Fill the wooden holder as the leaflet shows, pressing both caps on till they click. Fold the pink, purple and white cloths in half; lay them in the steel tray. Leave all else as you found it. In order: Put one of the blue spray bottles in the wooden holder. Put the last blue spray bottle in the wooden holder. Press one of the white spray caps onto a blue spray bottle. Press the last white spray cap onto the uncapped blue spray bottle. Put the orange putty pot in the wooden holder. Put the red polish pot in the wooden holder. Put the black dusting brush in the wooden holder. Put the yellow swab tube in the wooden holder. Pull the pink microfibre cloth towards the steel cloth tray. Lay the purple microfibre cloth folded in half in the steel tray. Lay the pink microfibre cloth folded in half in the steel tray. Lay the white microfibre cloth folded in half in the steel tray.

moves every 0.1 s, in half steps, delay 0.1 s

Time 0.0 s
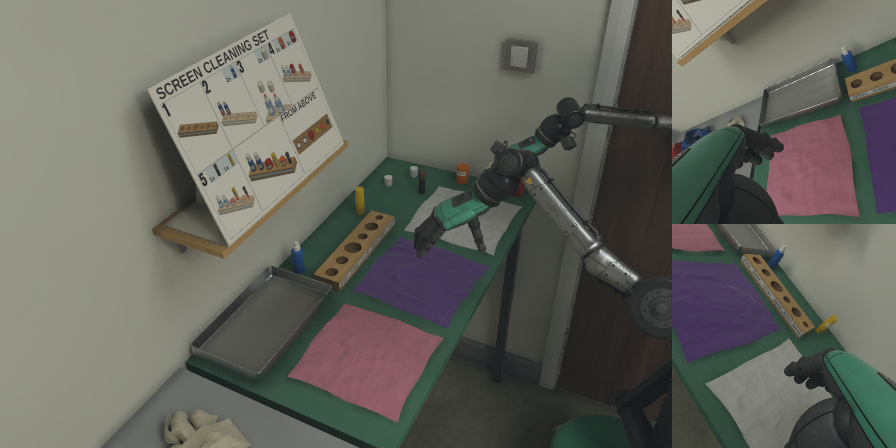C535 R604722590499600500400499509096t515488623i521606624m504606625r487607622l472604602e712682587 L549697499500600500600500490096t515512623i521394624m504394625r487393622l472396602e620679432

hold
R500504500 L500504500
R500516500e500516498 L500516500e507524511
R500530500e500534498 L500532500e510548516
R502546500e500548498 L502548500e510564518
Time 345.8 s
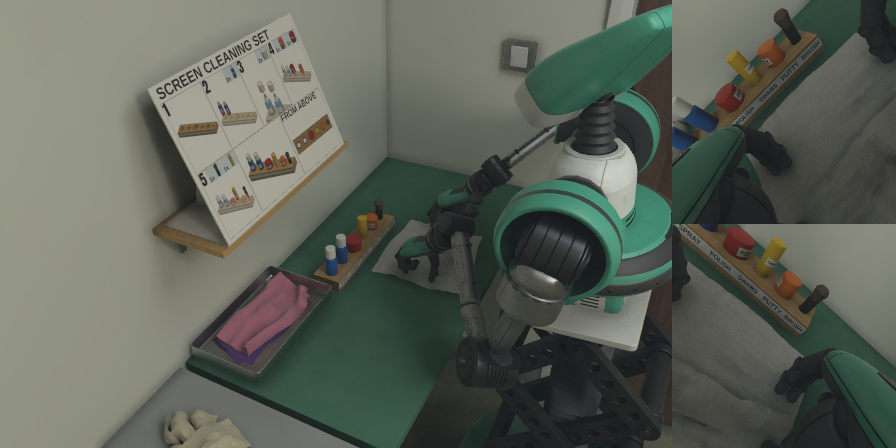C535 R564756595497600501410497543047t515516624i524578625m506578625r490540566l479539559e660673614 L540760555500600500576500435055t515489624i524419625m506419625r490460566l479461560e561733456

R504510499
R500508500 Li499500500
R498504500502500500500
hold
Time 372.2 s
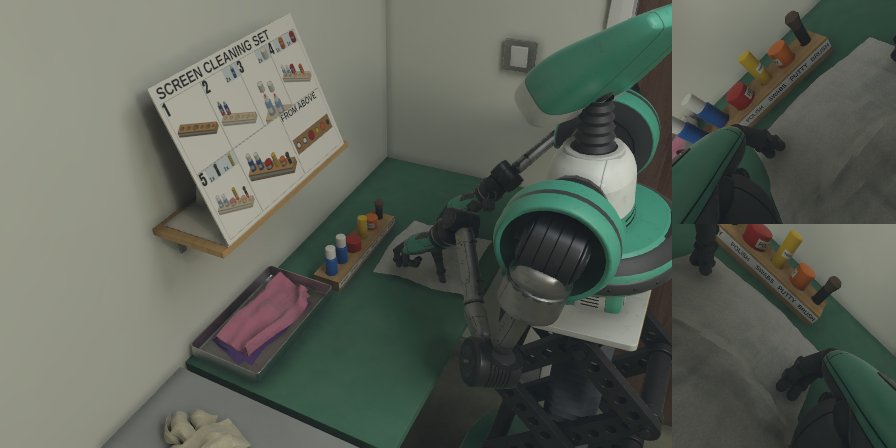C535 R569758592499600500408499540054t515511624i523581626m507579625r490540566l479539559e662671613 L541756553500600500579500438096t515512623i524394624m507394625r490460566l479461560e563733456

Rt500505500
Ri500495500m500496500
Rt500504500
Rt500504500
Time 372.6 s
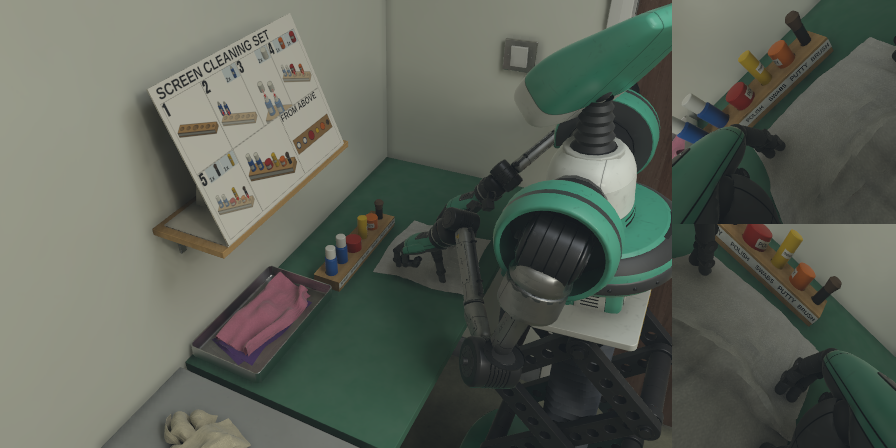C535 R569758592499600501408499540046t515515624i524576626m507577626r490540566l479539559e662671613 L541756553500600500579500438096t515512623i524394624m507394625r490460566l479461560e563733457

Rt500508499i500496499m500495499l500500499
Rt501517497i499492498m499491498r500500497l501500498
Rt502522496i499489498m499489497l501500497
Rt502519495i499490498m500490497r500500497
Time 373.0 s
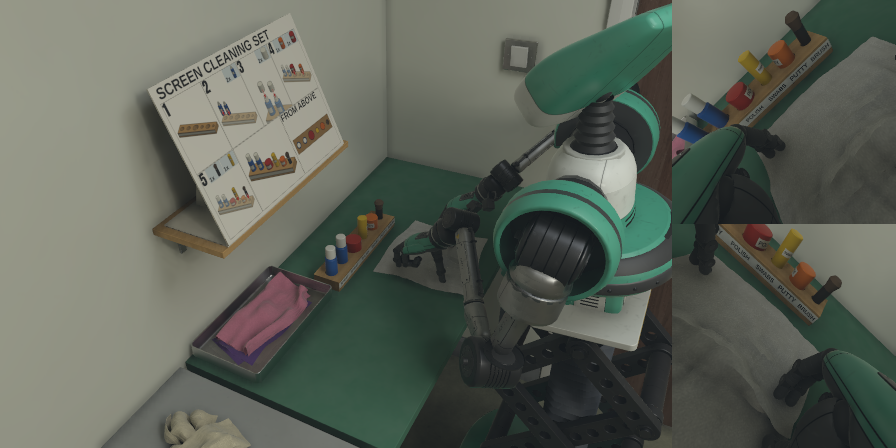C535 R570758592499600501409499540029t515526623i523570624m506570624r490540564l479539558e662671613 L541756553500600500579500438096t515512623i524394624m507394625r490460566l479461560e563733457

Rt501511498i500493499m500493499r500500497l501501497
Rt500506498i500494499m500494499r500500497
Rt499500501i500497500m500497501r500500497l500500498
Rt500503500i500496500m500496500r500500497l500500498
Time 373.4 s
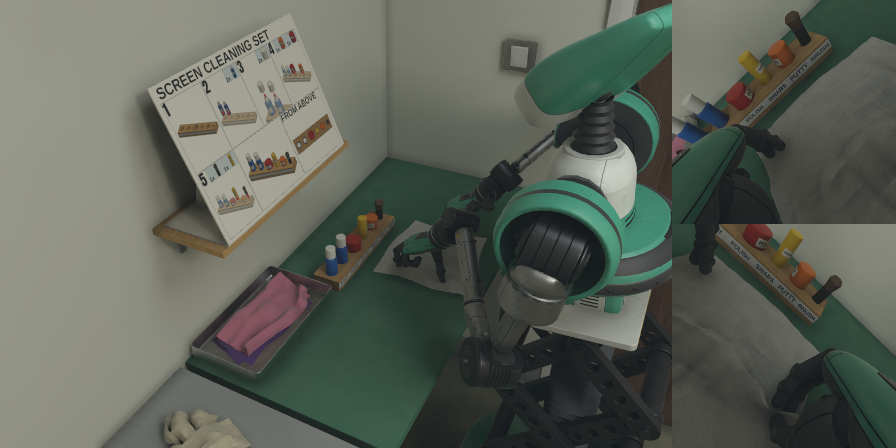C535 R570759592499600501409499540004t517541620i523559623m506560622r490540560l479540554e662672613 L541756553500600500579500438096t515512623i524394624m507394625r490460566l479461560e563733457

Rt499500501l500500498
Rt500506498i500495499m500495499r500501498l500501498
Rt500505499
Rt501508498i499495499m500495499r500501499l500501499
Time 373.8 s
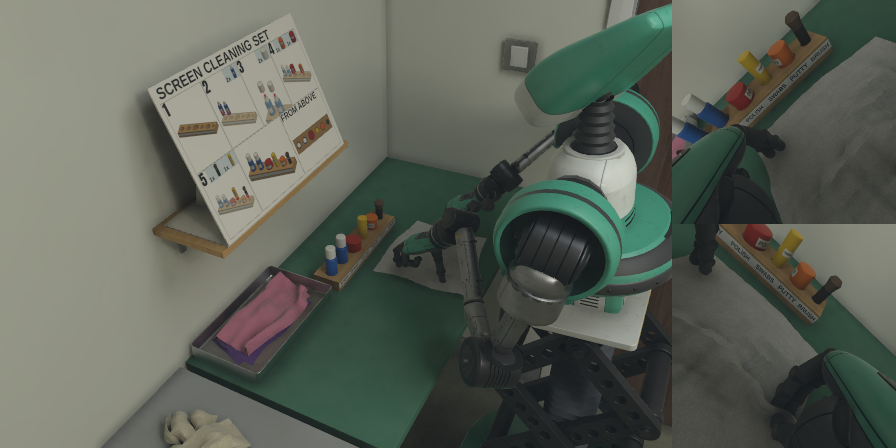C535 R569758592499600501409499540000t516542620i523556623m506557623r491540558l479540552e662671613 L541756553500600500579500438096t515512623i524394624m507394625r490460566l479461560e563733457

Ri499495499m500495498r499501499l500501499
Rt501509497i499493499m500494498
Rt501510496m499493498r499501499l500501499
Ri499492498r500501499
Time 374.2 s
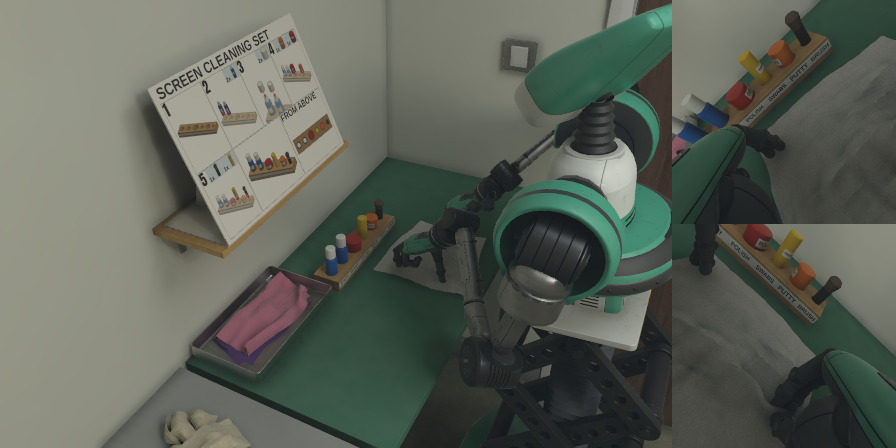C535 R569758592499600501408499540000t517543621i523556624m506556623r490541557l478541551e662671613 L541756553500600500579500438096t515512623i524394624m507394625r490460566l479461560e563733457

Rt501511496m499493498r500502499
Rt501512495i499492497
Ri499492497m500494497
Rt500513495i499491497m500494497
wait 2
Rt500513495
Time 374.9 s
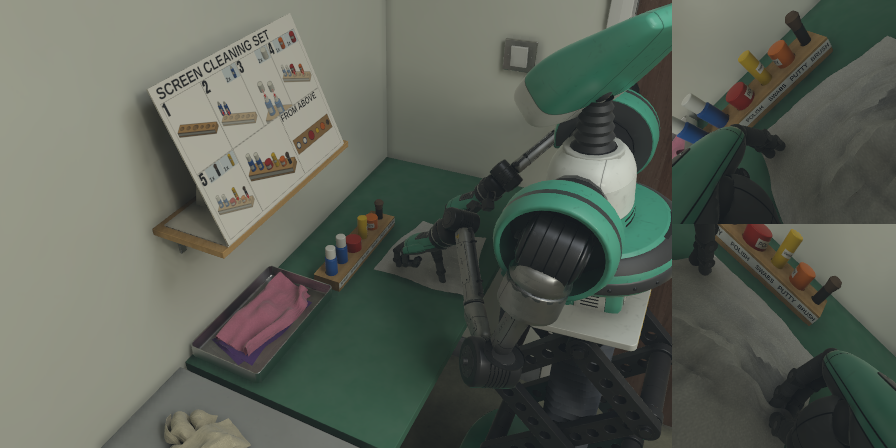C535 R569758592499600501409499540000t517543622i524555625m506553624r490543556l478542551e662671613 L541756553500600500579500438096t515512623i524394624m507394625r490460566l479461560e563733457

hold
Rm500493498
hold
Rt500514494i498490496m500493497
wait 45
R500498500
R500494500
R499490502
R499488502
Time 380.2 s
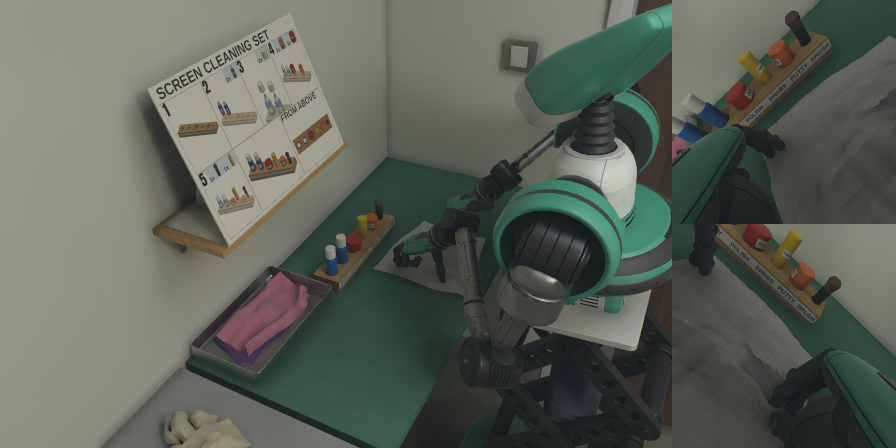C535 R569758592499600500409499540000t518543622i525555625m506553624r490543556l478542551e662671613 L541756553500600500579500438096t515512623i524394624m507394625r490460566l479461560e563733457

R498484500
R498482500
R496478501
R494476501500498498500
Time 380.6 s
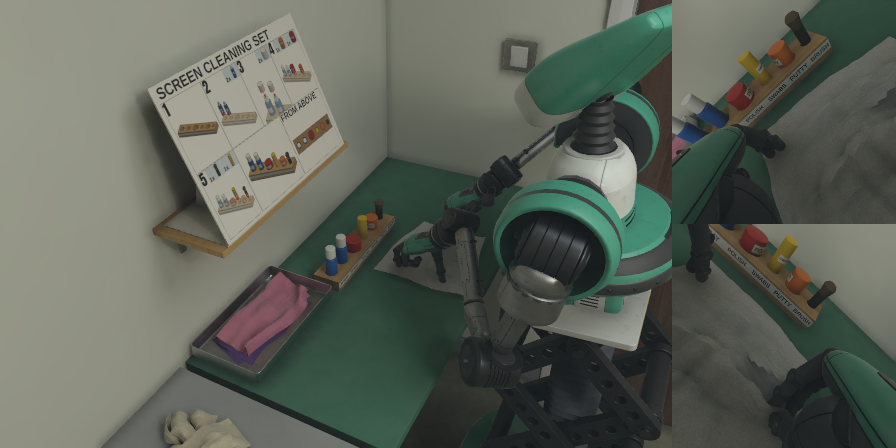C535 R569754592499600501409499540000t518543622i525555625m506553624r490543556l478542551e663669613 L541756553500600500579500438096t515512623i524394624m507394625r490460566l479461560e563733457

R494474501
R494474501500496498500
R494474501
R494474501498496500500
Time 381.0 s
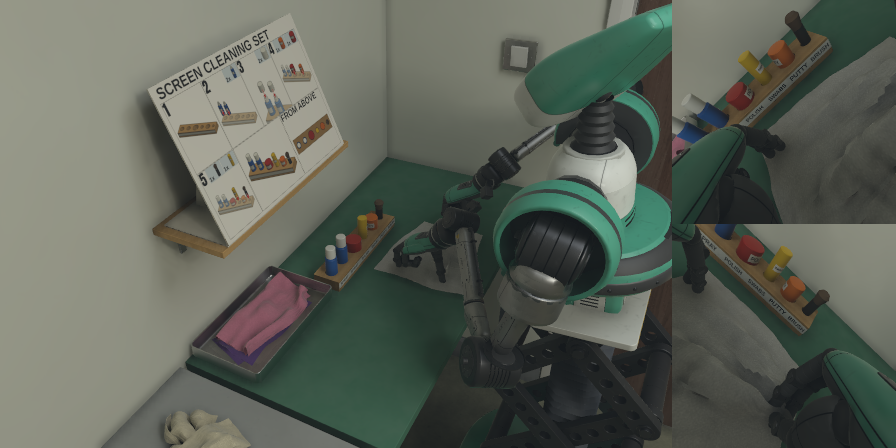C535 R568750592500600500408500539000t518543622i525555625m506553624r490543556l478542551e664668613 L541756553500600500579500438096t515512623i524394624m507394625r490460566l479461560e563733457

R494474499
R494476499
R494478499
R494480501
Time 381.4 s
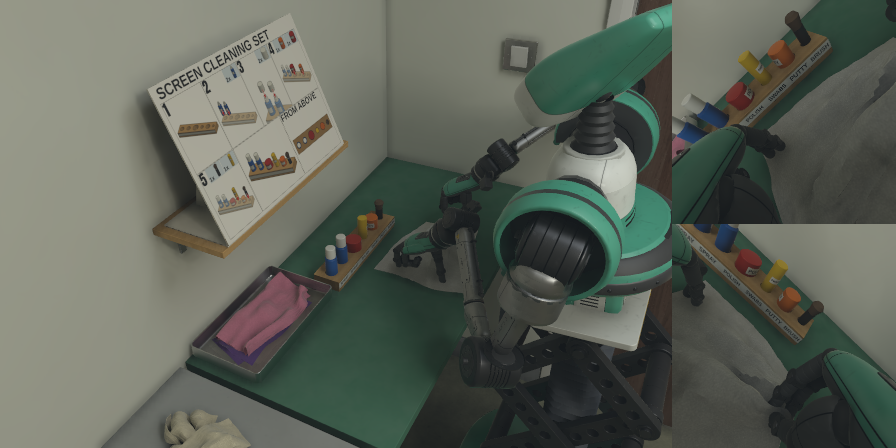C535 R567744592500600500407500537000t518543622i525555625m506553624r490543556l478542551e665666613 L541756553500600500579500438096t515512623i524394624m507394625r490460566l479461560e563733457

R496482501
R496484499
R496486499
R498490499
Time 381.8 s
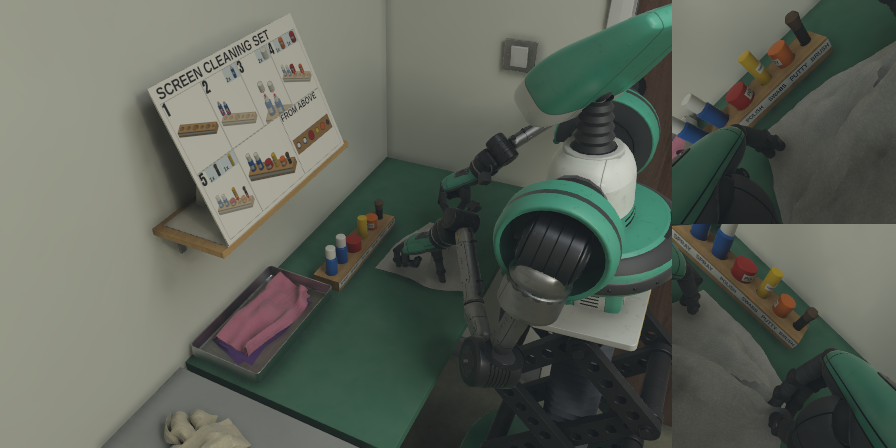C535 R566741592500600500407500537000t518543622i525555625m506553624r490543556l478542551e665665613 L541756553500600500579500438096t515512623i524394624m507394625r490460566l479461560e563733457

hold
R500498500
hold
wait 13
L502506501500498500500
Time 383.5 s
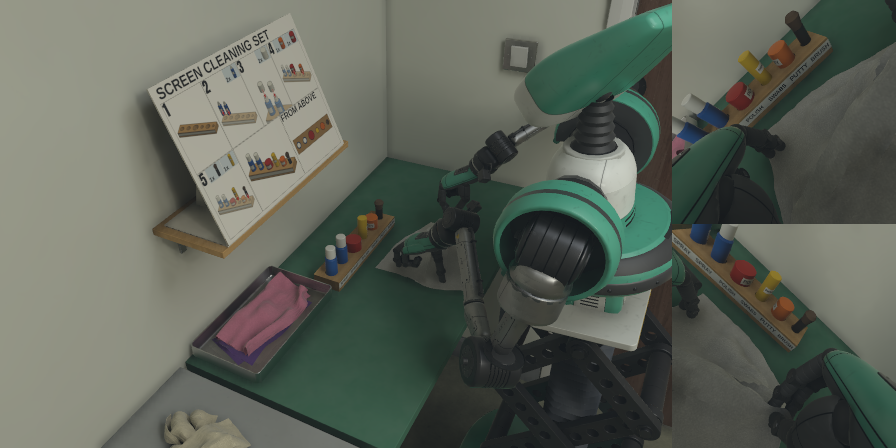C535 R566740592500600500407500537000t518543622i525555625m506553624r490543556l478542551e665665613 L541756553500600500579500438096t515512623i524394624m507394625r490460566l479461560e563733457

L505514503502496500500
L507518504
L505518505500498500500
L503516505
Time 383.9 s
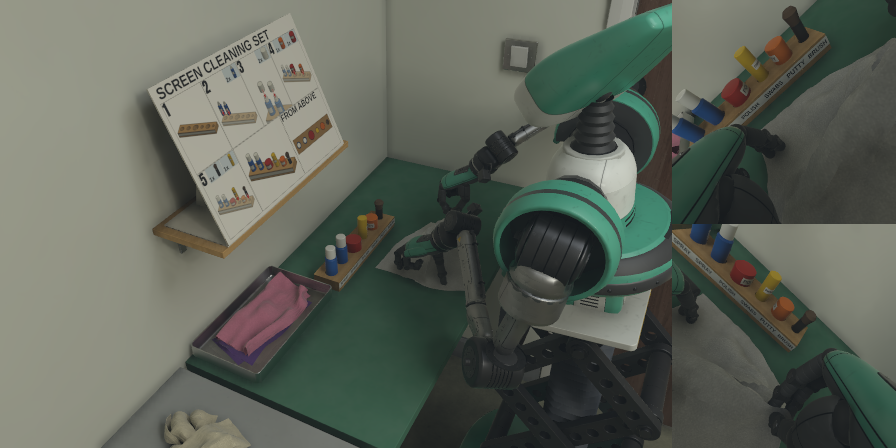C535 R566740592500600500407500537000t518543622i525555625m506553624r490543556l478542551e665665613 L542759554500600500580500440096t515512623i524394624m507394625r490460566l479461560e564734457

L503514503
L502512501m500499501
L502510500t501500500
L502508500
Lt502500500m501499501
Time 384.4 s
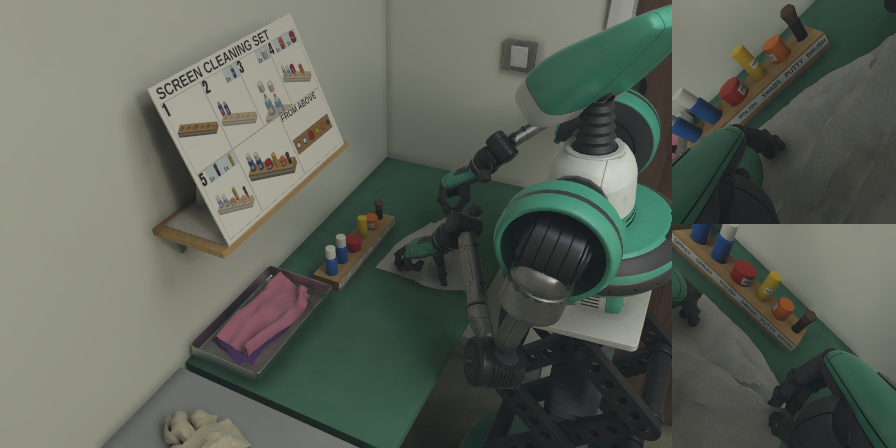C535 R566740592500600500407500537000t518543622i525555625m506553624r490543556l478542551e665665613 L542760554499600501580501441096t514512623i524394624m505394625r490460566l479461560e564734457

L500506500
Lm502499501
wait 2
Lt501500500
hold
Lm502498500
Lt501500499
Lt501499499
Lt500498500
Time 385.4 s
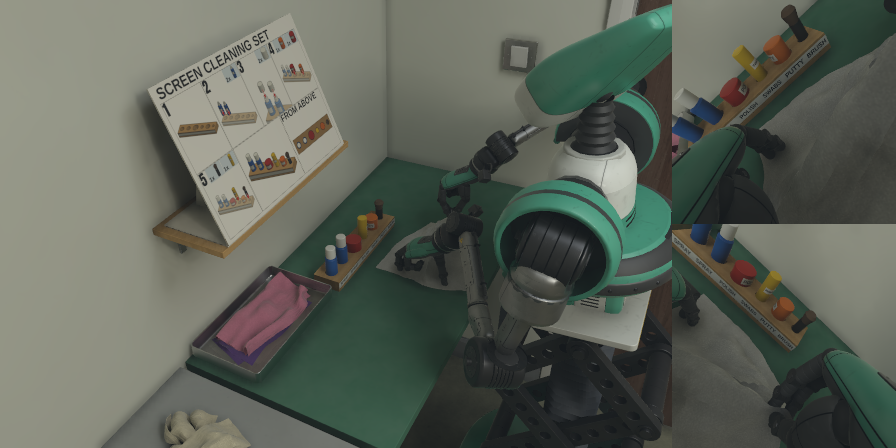C535 R566740592500600500407500537000t518543622i525555625m506553624r490543556l478542551e665665613 L542760554499600501580502441096t516512622i524394624m506394625r490460566l479461560e564734457

Lt499494503i500506501m501501500
Lm501504500
Lm500505500
hold
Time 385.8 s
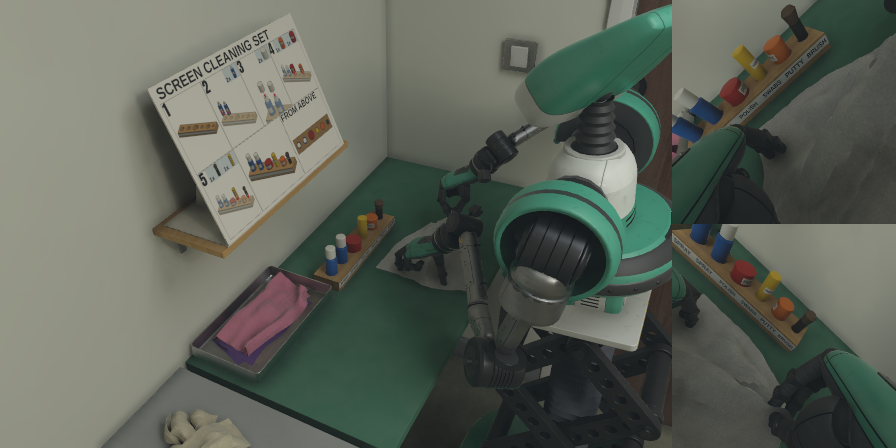C535 R566740592500600500407500537000t518543622i525555625m506553624r490543556l478542551e665665613 L542760555499600501581502441096t516510624i524399625m506394625r490460566l479461560e564734457

Lt499494502i500503501m500502501
Lt499486503i500507501m501506501r500499498l500500498
Lt499477504i499511502m501511502r500500497l501500497
Lt500475503i499510501m501513501
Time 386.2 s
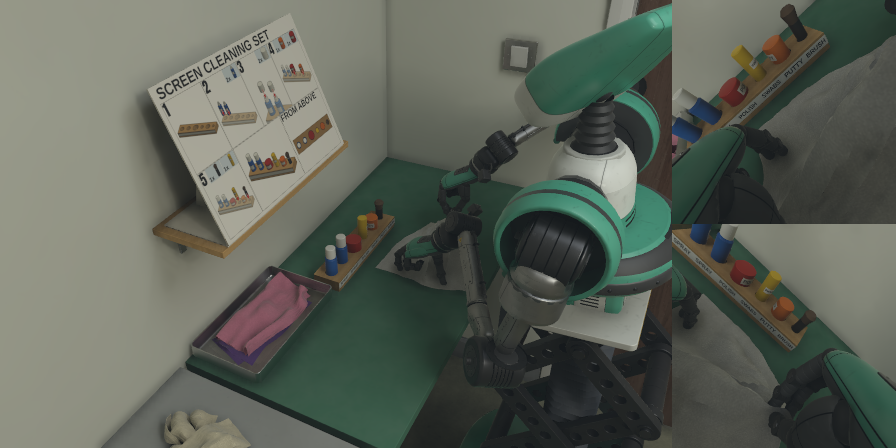C535 R566740592500600500407500537000t518543622i525555625m506553624r490543556l478542551e665665613 L543760555500600501580501441093t516508624i524405626m506395625r490460565l479461559e564734457

L500506498t500477503i499507501r500500497l501499497
Lt500480501i500504500m500509500r500500497
L498506500t501483500i500504500m500507500l500500498
Lt501484499i500504499r500500497l500500498
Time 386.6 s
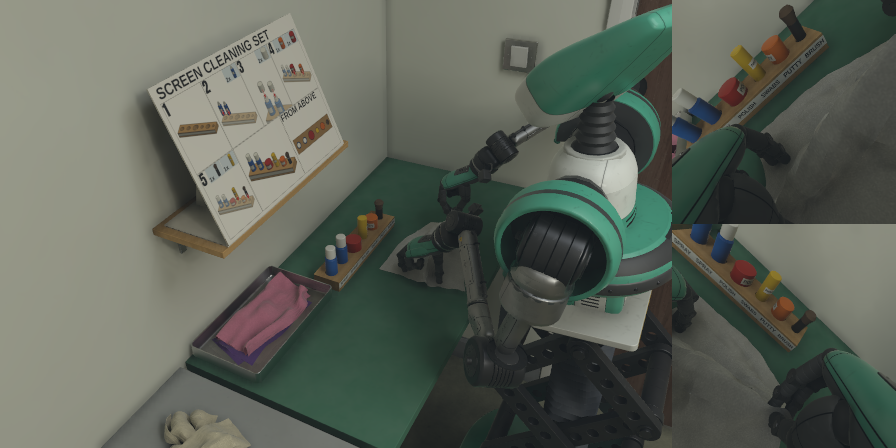C535 R566740592500600500407500537000t518543622i525555625m506553624r490543556l478542551e665665613 L543759554500600500580500440071t515495627i523413627m506405626r490460561l479460555e564734457

Lt501485499i500505500m500505500l500500498
L496506499t501487498i500504499m500504499r500499497l500499498
Lt501490498
Lt501496499i500499499m500501500r499500500l501500500
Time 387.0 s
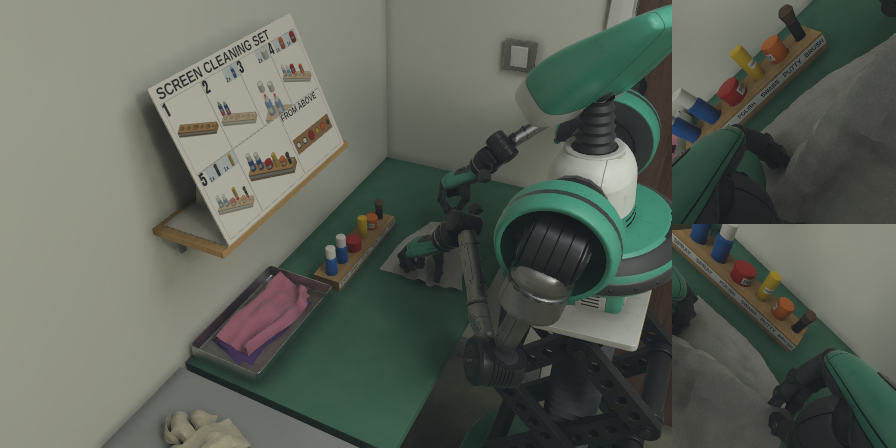C535 R566740592500600500407500537000t518543622i525555625m506553624r490543556l478542551e665665613 L543759554500600500580500440059t515488626i523418626m506411625r490460558l479460553e564734457

L496504501t500506500i501492500m500497501r500500502l500500502
Lt500512500i501489500m500495501r500501506l500501506
Lt500513499i501490500m500494500
Lt500513499m500494500l500500503
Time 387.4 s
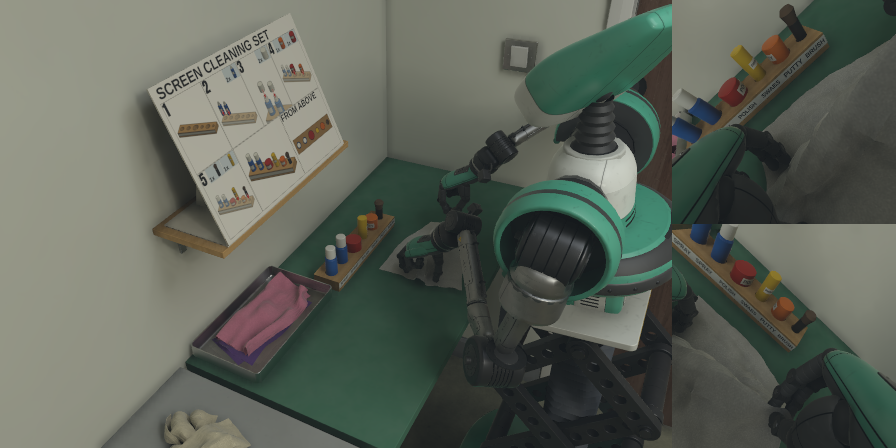C535 R566740592500600500407500537000t518543622i525555625m506553624r490543556l478542551e665665613 L542760555500600500580500440063t515489625i524412626m506411626r490460560l478460555e564734457

Lt500511499m500494500r500500502l500500502
Lt500507499m500494500r500500502
L500504500t500501499i500501499m500497500
L500506500t500496501i499501500m500502500
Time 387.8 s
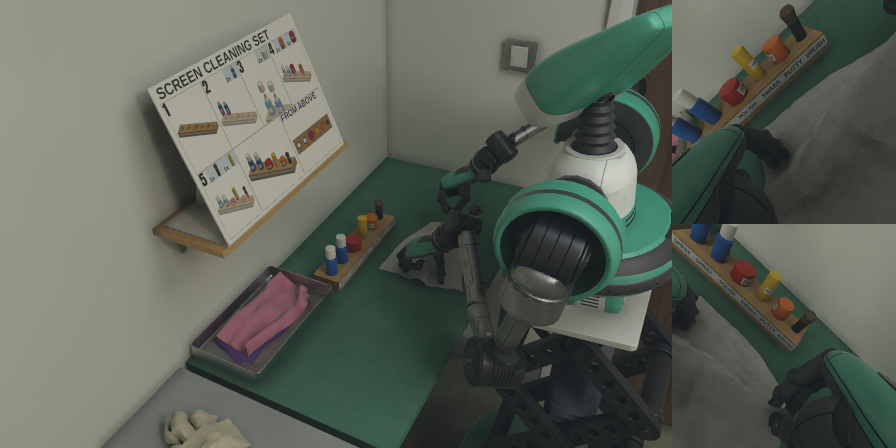C535 R566740592500600500407500537000t518543622i525555625m506553624r490543556l478542551e665665613 L543760554500600500580501440081t515503624i524407626m506408625r490460565l478461559e564734457

Lt500485502i499505501m500508500r500499499l501500498
Lt501476501i499510501m500513500r500500497
Lt501474500i500510500m500513499l501500497
Lr500500497
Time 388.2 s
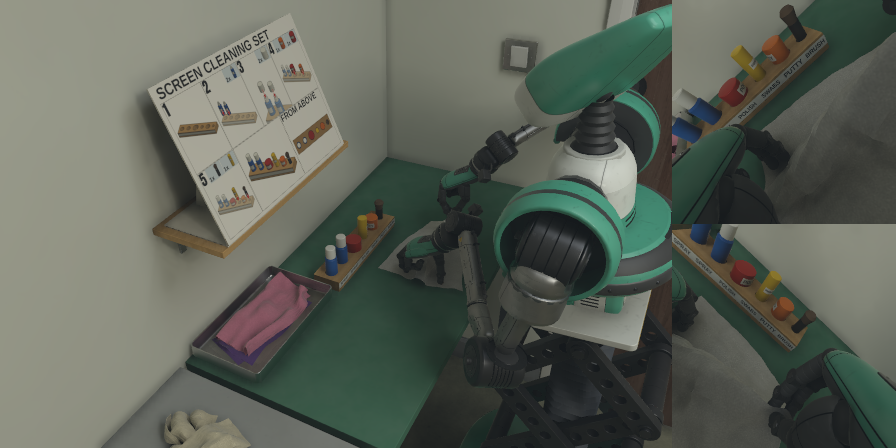C535 R566740592500600500407500537000t518543622i525555625m506553624r490543556l478542551e665665613 L543760555500600500580500440072t515499625i523411626m506413625r490460564l479461558e564734457

R498500500 Lt501478498i500508499m500506499r500500497l501500498
Lt501485498r500500497l500500498
L494506501t501489498i500503499m500503500
Lt501495499i500499500m500499501r499500500
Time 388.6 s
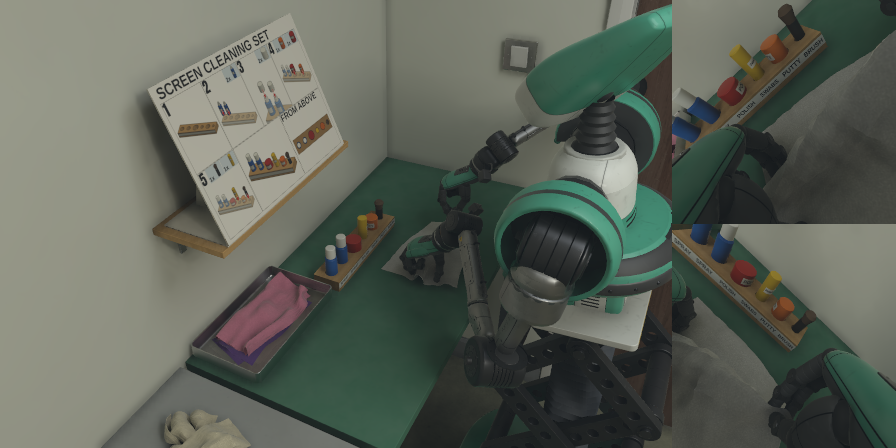C535 R566740592500600500407500537000t518543622i525555625m506553624r490543556l478542551e665665613 L543760554501600500580499440046t515484624i523422625m506425624r491460560l479460555e564734457

Lt501505500i500494500m500493501r500500502l500500502
Lt500509501i500492501m500489502r500499505
Lt500510501i501492501m500490501
Lt500511500i501495500m500491500r500499503l500500502
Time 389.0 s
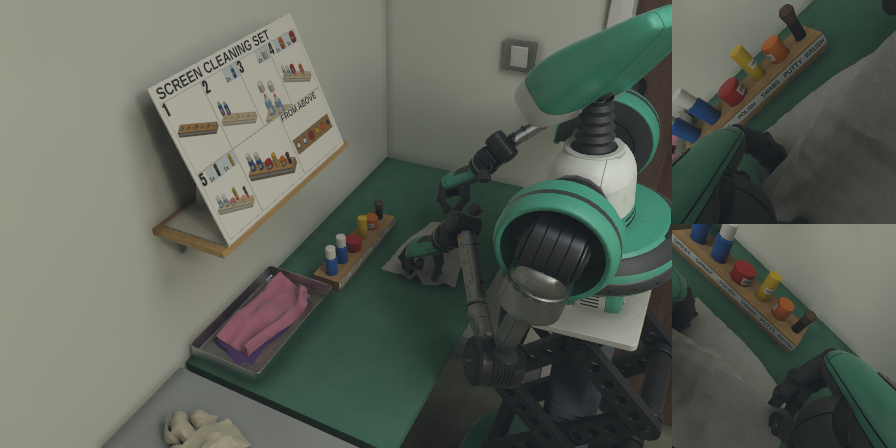C535 R566740592500600500407500537000t518543622i525555625m506553624r490543556l478542551e665665613 L542760555500600500580500440053t515485624i523416625m506419625r490460563l479461556e564734457

Lt500511500i500498500m500493500r500500502
Lt500512500m500495500l500500502
Lt500511500
Lt500511500l500500501
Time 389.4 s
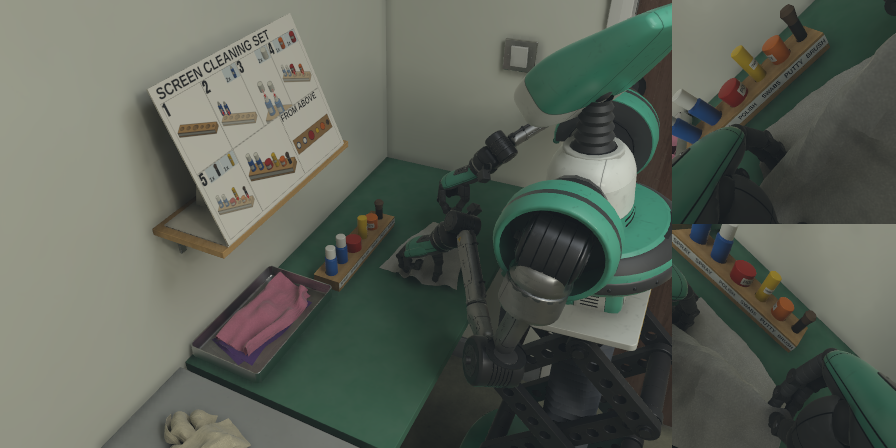C535 R566740592500600500407500537000t518543622i525555625m506553624r490543556l478542551e665665613 L542760555500600500580500440063t515490625i524413626m506411625r491460566l478461558e564734457

Lt500510499
Lt500505500
Lt500492500i500503500m500504500r500500499
Lt501480499i500508500m500508500r500500497l501500498
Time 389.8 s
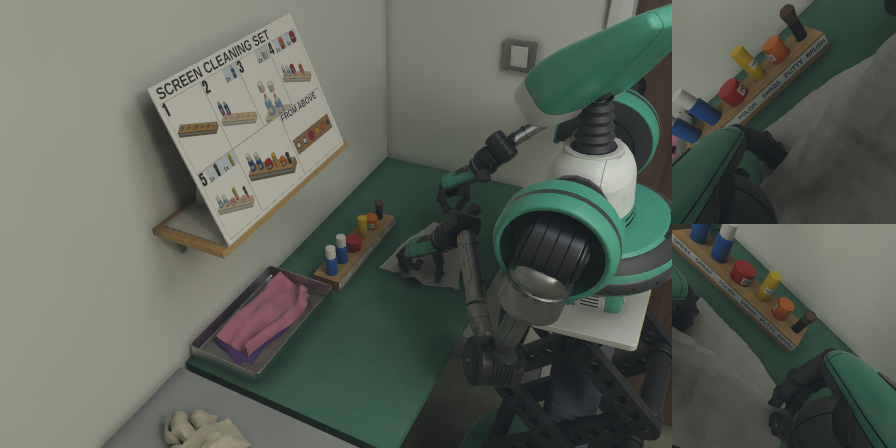C535 R566740592500600500407500537000t518543622i525555625m506553624r490543556l478542551e665665613 L542760555500600500580500440069t515496624i523413626m506411625r491460566l478461559e564734457

Lt501474498i499510500m500512499
Lr500500497l501499497
Lt501485498i500508499m500507499r500500497
Li500509499m500506500l500500498
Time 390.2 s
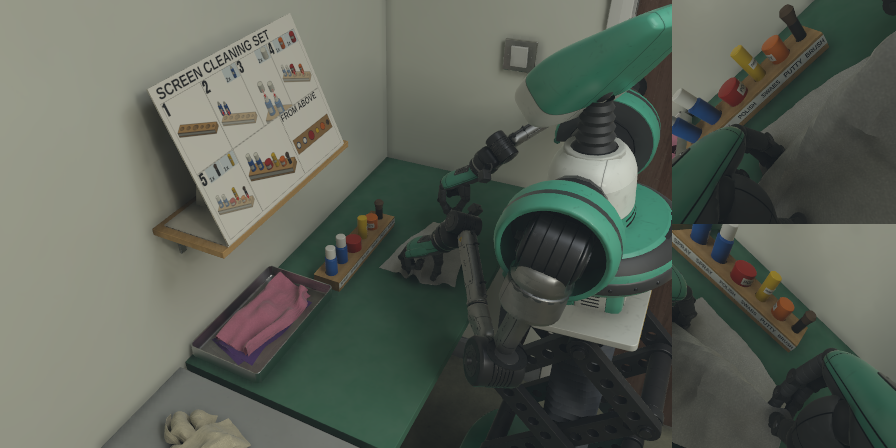C535 R566740592500600500407500537000t518543622i525555625m506553624r490543556l478542551e665665613 L542760555500600501580501440037t516473623i523420626m506422624r491460562l479460556e564734457

Lt500498500i500509499m500506500r499500497l500500498
Lt500498500i500509499m500505500l500500498
Lt500500501r500500497l500499498
Lt500502501i500506500r500499498l500499498
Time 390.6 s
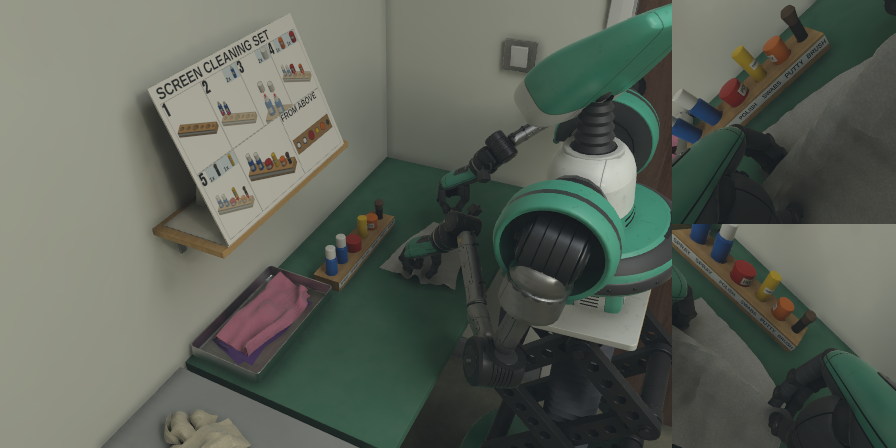C535 R566740592500600500407500537000t518543622i525555625m506553624r490543556l478542551e665665613 L542760555499600501580501440029t516470623i524424625m506428624r490460560l479460554e564734457

Lm500500501
Lt500503501m500500501r500499500
L502504500497502497500t500504501i500502500m500499501r500500501l501500502
L500504500495502495500t499506501r500500504l500501502
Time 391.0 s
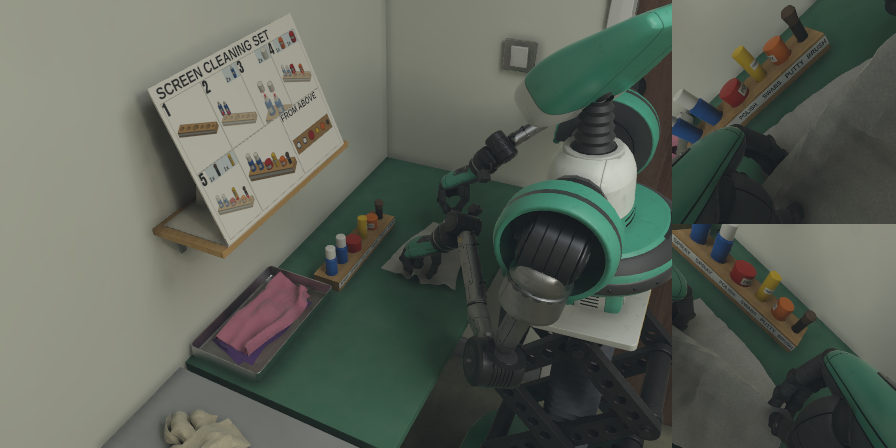C535 R566740592500600500407500537000t518543622i525555625m506553624r490543556l478542551e665665613 L542760555499600501580501440028t516471624i524427625m506429625r490459558l478459552e564734457

L499502502495502495500t499508501i500501500m500498501r499498505l501502505
L497502503495500495500t500503500i500503500m500501500r500501507l500501503
L497502503t500501500i500503500r500501505
L497502503t500497500i500503500m500502500l500500503
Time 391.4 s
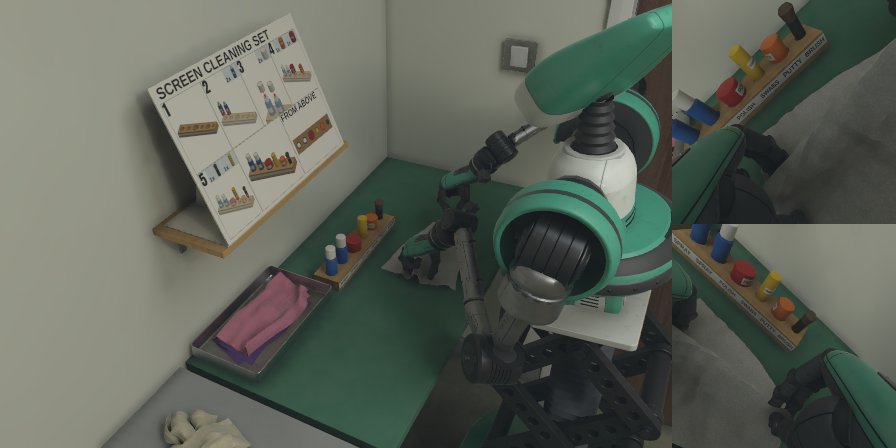C535 R566740592500600500407500537000t518543622i525555625m506553624r490543556l478542551e665665613 L542759555502600498580497440033t515477624i524428625m506429625r490459564l479460557e564733459

L497504503t500496500
L497504503t501489498i500504499m500504499r500500498l501500500
L496502501t500496500i500504500m500504500r499500500l500500501
L496502501t500497499i500501500m500501500r500500499
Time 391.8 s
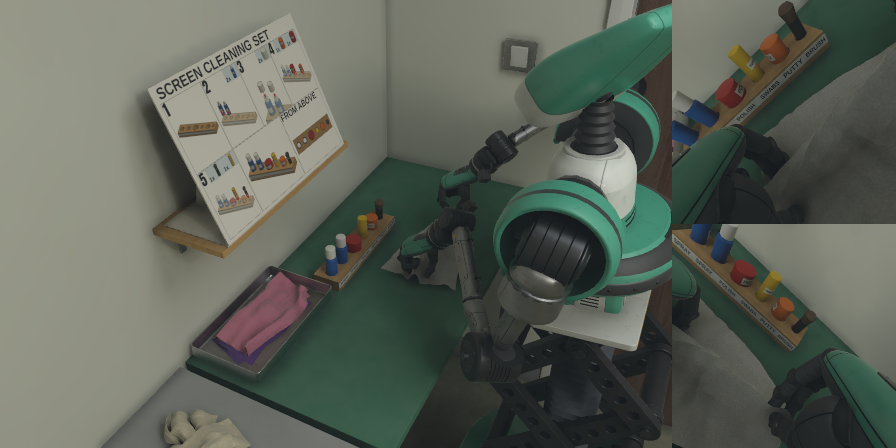C535 R566740592500600500407500537000t518543622i525555625m506553624r490543556l478542551e665665613 L541760556503600498580497440021t516469623i524433625m506433625r490460565l479460558e563733460

L497502503t500493498i500504499m500504499r500500499l500500499
L497502503t501484495i499508498m500508497r500500497l501500497
L497502503t502482494i499509498m500509497r500500497
L497500503t501488496r500500497l501499498
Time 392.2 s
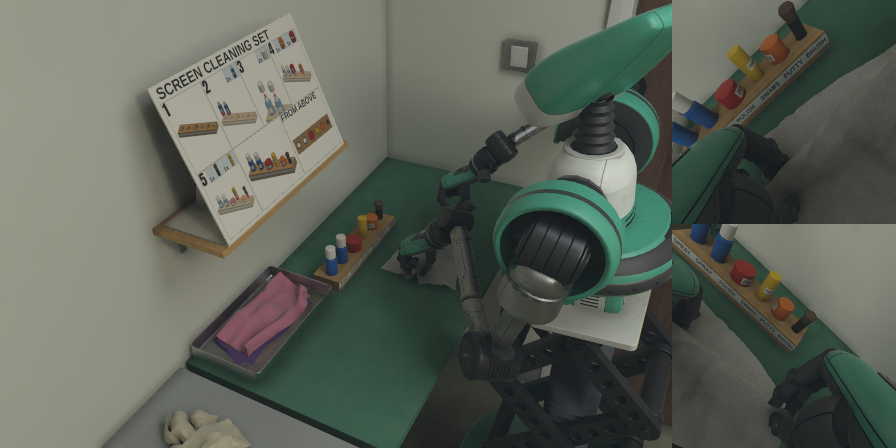C535 R566740592500600500407500537000t518543622i525555625m506553624r490543556l478542551e665665613 L540760556503600498580496440002t516457620i523440623m506440622r490460563l479461557e563733460

L497498503t501493498i499505499m500504499r500500497l501500498
L497498503i500505499l500500498
L495500503t500494498m500504499r500500497l500500498
Lt500493498i500506499l500500498
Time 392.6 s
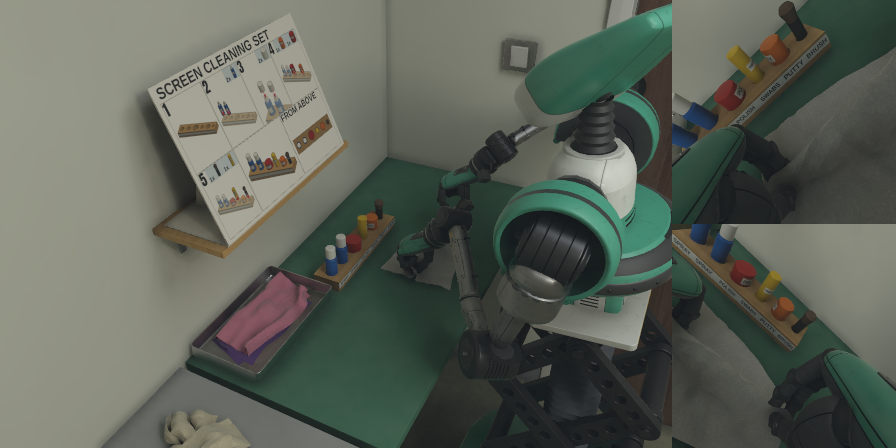C535 R566740592500600500407500537000t518543622i525555625m506553624r490543556l478542551e665665613 L539760557503600498580496440000t517454620i523441624m506443622r490460560l479460554e563733461

Li499507498m499505499r500499497l500499498
Lt500492497l500499498
Lt500491497i499507498m499505499
Li499508498m500505499r500499499l500499499
L498500500l500499499
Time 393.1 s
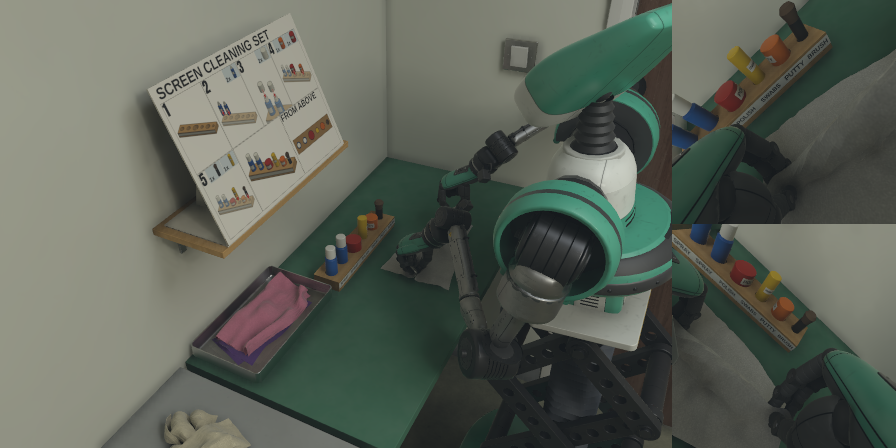C535 R566740592500600500407500537000t518543622i525555625m506553624r490543556l478542551e665665613 L539760557503600498580496440000t517455621i524442625m506445623r490459557l478459552e563733461

Lt500490496i498509497m500505498r500499499
Lt500489496m500505498r499499499
Lr499498499
Li499509497
Lt500488495m500506497
L500500500i499510497
R499498502 L500496500
R497496507 L500490500500502500500t500488495
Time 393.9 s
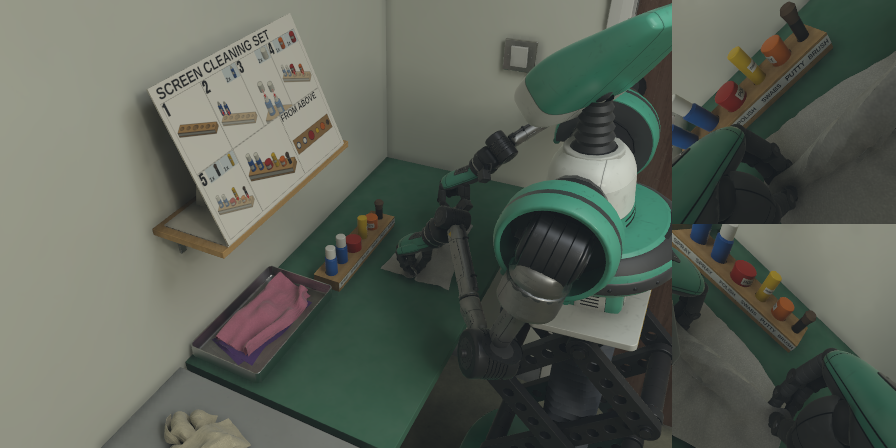C535 R566740592500600500407500537000t518543622i525555625m506553624r490543556l478542551e665665613 L539760557503600498580496440000t517455622i524443625m506445624r490457556l478458551e563733461

R497492507502498500500 L498482499502504500500m500507497
R497490505 L497478497502504501500
R495488503500498500500 L495476497t500487494i497510496
R492486502 L495472497500504502500m499507497
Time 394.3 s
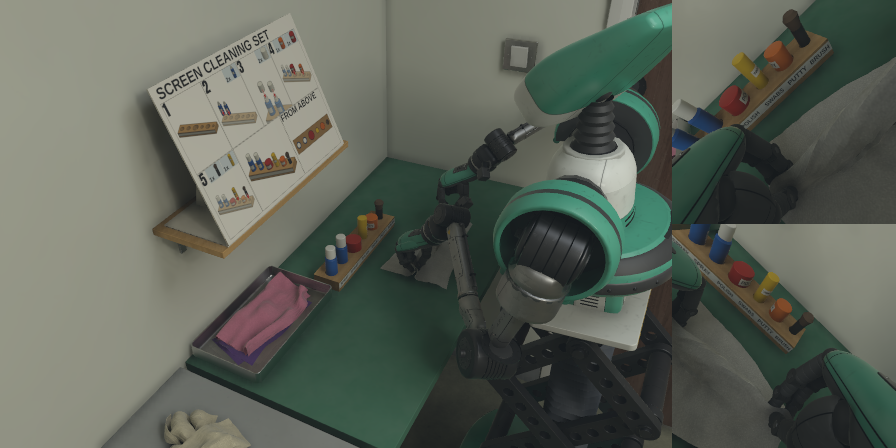C535 R565738593500600500407500536000t518543622i525555625m506553624r490543556l478542551e665665613 L538756557502600499579497438000t517455622i524443625m507446624r490457556l478458551e562732461

R491482498 L494468493
R488480493 L494464491500502502500
R486478491 L491462488502500501500e472492496
R483478490 L490460486e459488493
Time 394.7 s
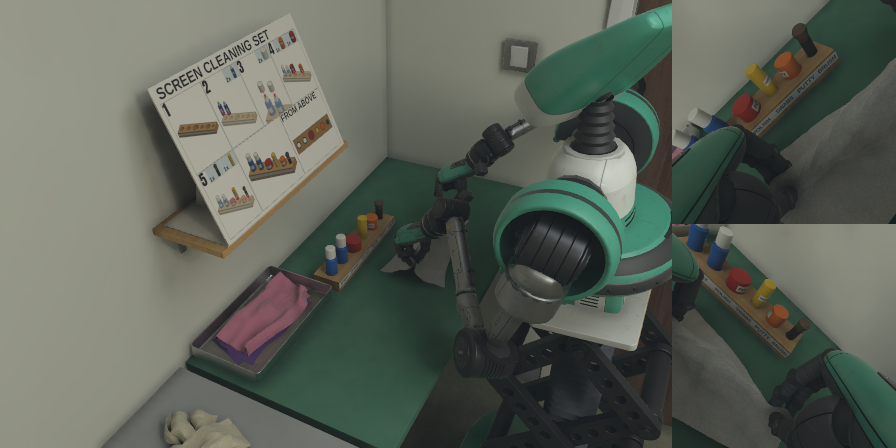C535 R563735593500600500407500536000t518543622i525555625m506553624r490543556l478542551e663666613 L537749556501600499578499437000t517455622i523443625m506446624r490457556l478458551e559732461

R481476488 L488460482e466488494
R478476485 L487458480500500502500e476492495
R477478483 L485456479e470490493
R477480481 L484458477e459484491
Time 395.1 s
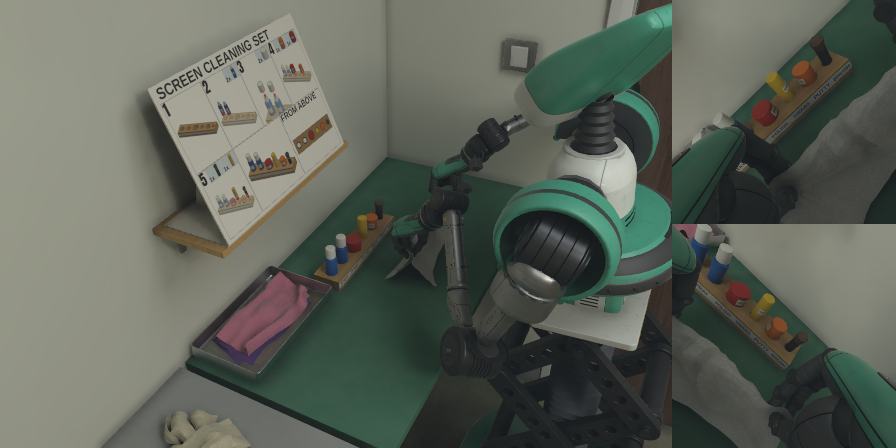C535 R559730590500600500407500536000t518543622i525555625m506553624r490543556l478542551e659669615 L534741552500600500578500437000t517455622i523443625m506446624r490457556l478458551e552729460

R477480481 L482458476e450478489
R476480479 L481460474e452478487
R478484478 L481464474e464482488
R479484480 L479468474
